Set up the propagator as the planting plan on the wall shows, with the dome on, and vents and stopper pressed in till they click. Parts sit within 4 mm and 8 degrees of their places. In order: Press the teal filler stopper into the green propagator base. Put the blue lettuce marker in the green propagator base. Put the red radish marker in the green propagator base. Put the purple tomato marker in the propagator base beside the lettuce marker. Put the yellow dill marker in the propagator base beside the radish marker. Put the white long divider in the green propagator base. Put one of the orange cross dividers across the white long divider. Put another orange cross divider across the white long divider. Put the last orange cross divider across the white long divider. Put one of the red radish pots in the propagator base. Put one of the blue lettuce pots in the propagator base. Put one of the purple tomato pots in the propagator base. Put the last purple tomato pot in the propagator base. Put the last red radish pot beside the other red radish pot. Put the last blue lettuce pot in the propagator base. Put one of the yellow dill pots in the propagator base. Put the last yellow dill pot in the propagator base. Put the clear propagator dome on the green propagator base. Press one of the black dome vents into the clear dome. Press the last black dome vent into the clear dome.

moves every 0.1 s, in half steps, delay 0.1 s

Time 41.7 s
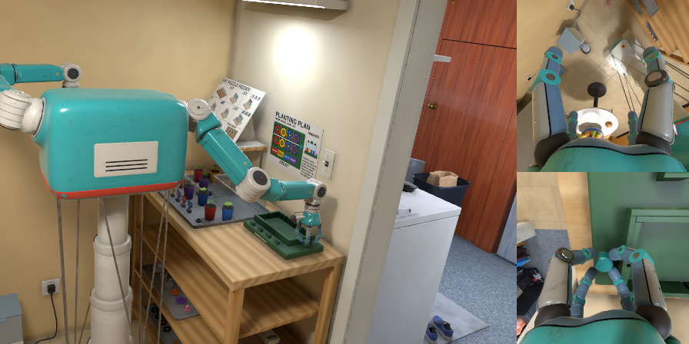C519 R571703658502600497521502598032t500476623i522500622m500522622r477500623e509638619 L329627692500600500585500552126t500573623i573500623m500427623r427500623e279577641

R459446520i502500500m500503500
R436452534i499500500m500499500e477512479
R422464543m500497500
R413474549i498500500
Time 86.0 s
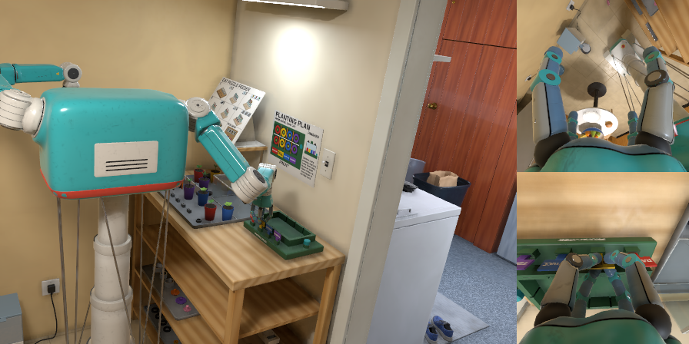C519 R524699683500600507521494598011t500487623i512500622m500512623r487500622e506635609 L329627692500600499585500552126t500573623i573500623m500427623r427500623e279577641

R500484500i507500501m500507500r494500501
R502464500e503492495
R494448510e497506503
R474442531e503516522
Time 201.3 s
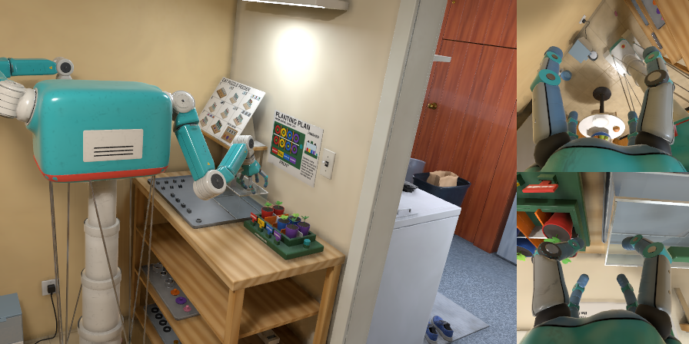C519 R515676724534591523513471595071t500457623i543500623m500542623r458500623e471654648 L311627721500600500585500552126t500573623i573500623m500427623r427500623e261577670

R436498585506498490500
R433498584504498493500
R433500582503498495500
R433500582
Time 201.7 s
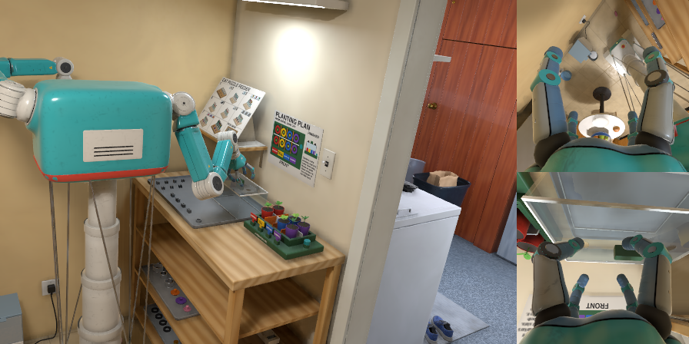C519 R501676742540587528510466594071t500457623i543500623m500542623r458500623e468660662 L311627721500600500585500552126t500573623i573500623m500427623r427500623e261577670

R433500582502498500500
R433500582
R435500583
R440500586500498502500
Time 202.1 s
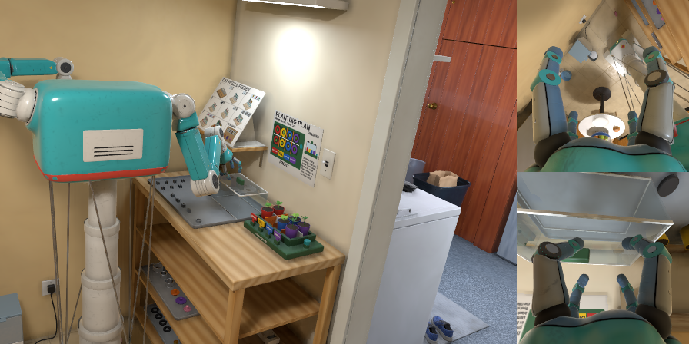C519 R486676760541586529508465593071t500457623i543500623m500542623r458500623e464664680 L311627721500600500585500552126t500573623i573500623m500427623r427500623e261577670

R447500589
R457500595500498500500
R467502594
R482510578500498500500
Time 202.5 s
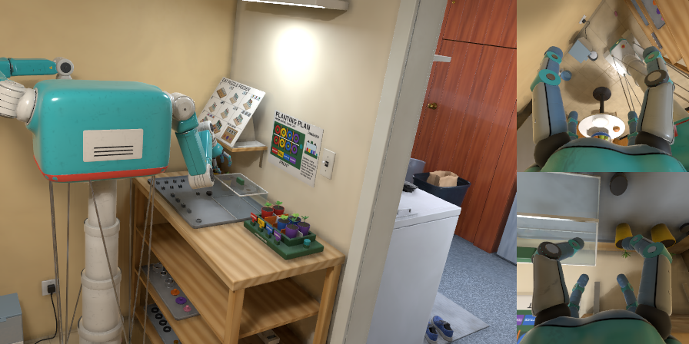C519 R474677780540587529508465593071t500457623i543500623m500542623r458500623e458663700 L311627721500600500585500552126t500573623i573500623m500427623r427500623e261577670

R495514557
R501510529
hold
hold
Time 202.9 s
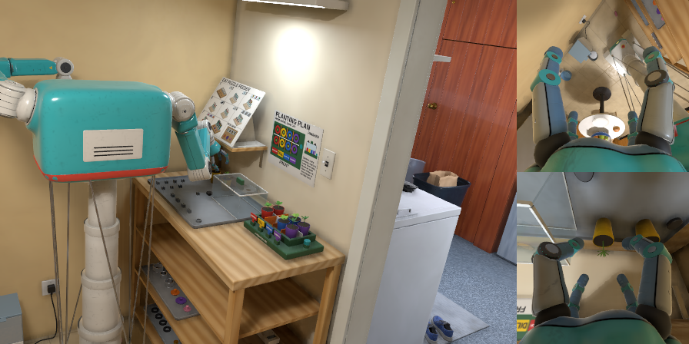C519 R472679793540587529507465594071t500457623i543500623m500542623r458500623e456661710 L311627721500600499585500552126t500573623i573500623m500427623r427500623e261577670

hold
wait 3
R501498498
hold
hold
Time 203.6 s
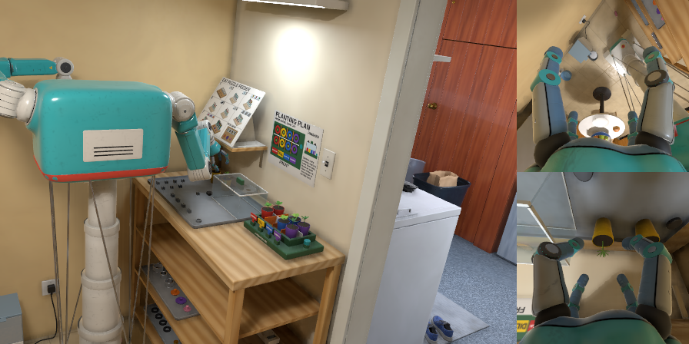C519 R472679793540587529507465593071t500457623i543500623m500542623r458500623e456661710 L311627721500600499585500552126t500573623i573500623m500427623r427500623e261577670

R509514504
R519532510
R524544515
R525546519
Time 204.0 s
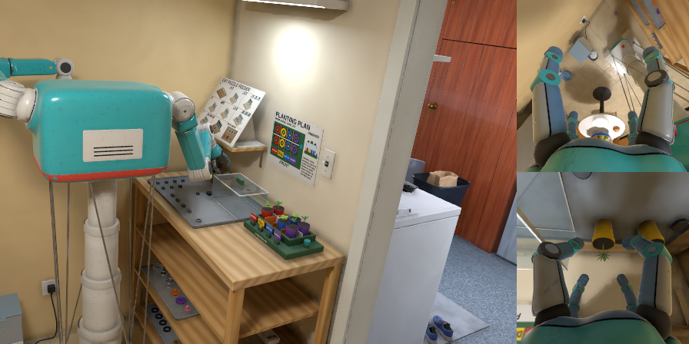C519 R475684795540587529507465594071t500457623i543500623m500542623r458500623e456661710 L311627721500600499585500552126t500573623i573500623m500427623r427500623e261577670

R523548519502498500500
R523548517
R524550515
R525548517
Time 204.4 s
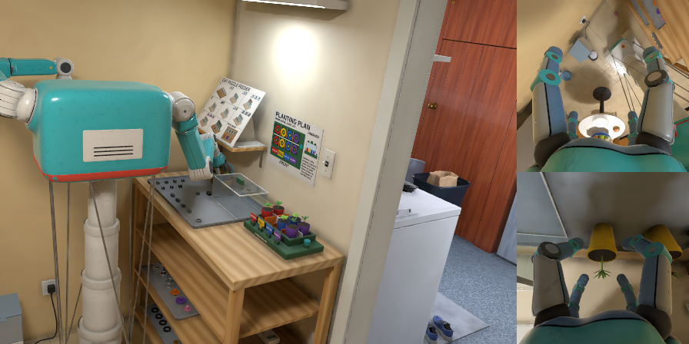C519 R480695799540587530506465593071t500457623i543500623m500542623r458500623e457660710 L311627721500600499585500552126t500573623i573500623m500427623r427500623e261577670

R520540514
R514528509
R507514504
hold
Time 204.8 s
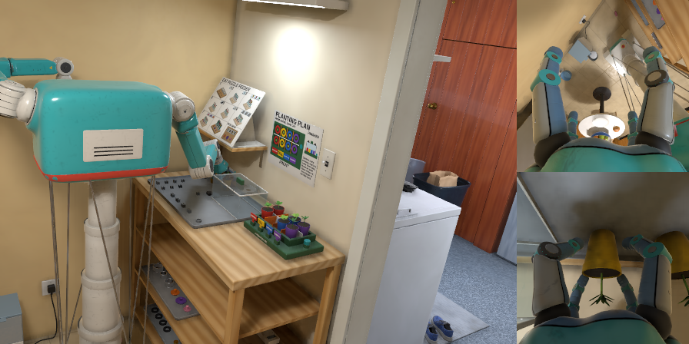C519 R484704802540587530507465593071t500457623i543500623m500542623r458500623e457659713 L311627721500600499585500552126t500573623i573500623m500427623r427500623e261577670

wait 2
Rt500505500i495500500m500495500r505500500
hold
Rt500505500
Rt500505500i496500500m500495500r505500500
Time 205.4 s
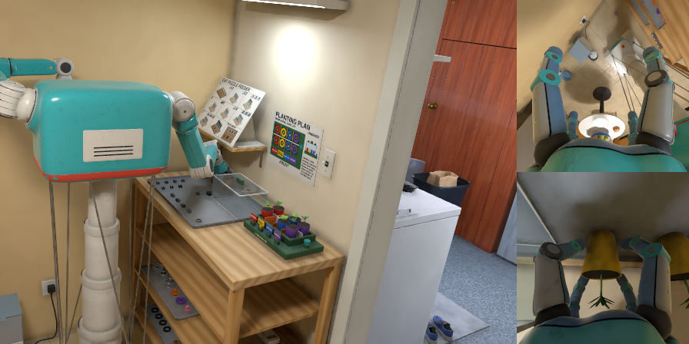C519 R484704802540586530506464593065t500461623i540500623m500539623r461500623e457659713 L311627721500600499585500552126t500573623i573500623m500427623r427500623e261577670

Rt500504500i496500500m500495500r505500500
Rt500505500i496500500
Rt500504500i496500500m500495500r505500500
Rt500504500i496500500m500496500r505500500
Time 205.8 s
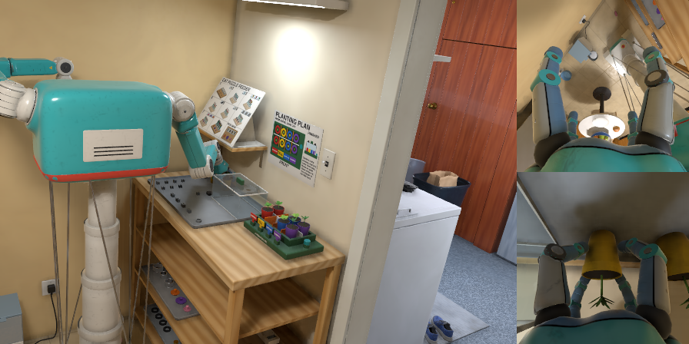C519 R484704802540586530506464593054t500466623i536500623m500534623r466500623e457659713 L311627721500600499585500552126t500573623i573500623m500427623r427500623e261577670

Rt500504500i496500500m500496500
Rt500499500i496500500m500501500r502500500
Rt500501500i500500501m500499500
Rt500505499i495500499m500493498r507500498
Rt500509497i490500497m500488496r512500496
Rt500510497i486500496m500485496r514500496
